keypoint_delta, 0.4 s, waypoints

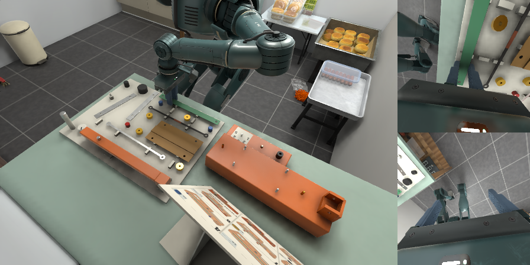R -372 293 911, 0 100 0, -64 0 77, 110. L -87 535 575, 0 100 0, -53 0 -85, 21. Base. Camera 561, 2 79 62, 100 -2 0

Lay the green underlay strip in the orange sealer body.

R500500500 L534454481502499504498499496 B500500500
